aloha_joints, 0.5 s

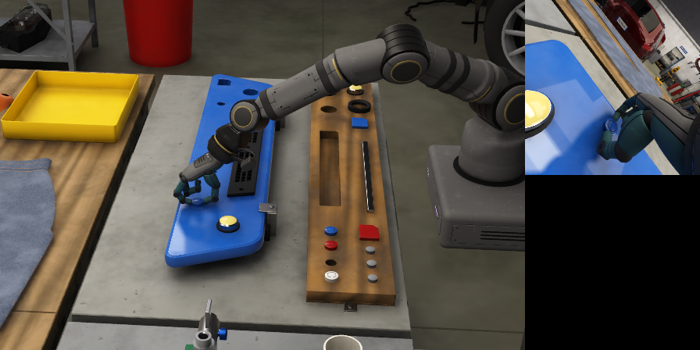R joints -27 56 -29 74 55 23 -38, 653 104 29, 0 0 -100, 99 17 0, 12, tips 15 22 91, 15 55 91, 5 38 53. Torso joints 526. Base. Camera 454 1587 969, 4 -86 -50, -100 -6 2
[-0.464, 0.976, -0.498, 1.299, 0.956, 0.400, -0.663, 0.14, 0.015, 0.022, 0.091, 0.015, 0.055, 0.091, 0.005, 0.038, 0.053, 0.526, 0.000, 0.000, 0.000]

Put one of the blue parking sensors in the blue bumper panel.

[-0.475, 0.975, -0.530, 1.269, 0.931, 0.440, -0.621, 0.22, 0.015, 0.018, 0.091, 0.015, 0.059, 0.091, 0.005, 0.038, 0.053, 0.526, 0.000, 0.000, 0.000]
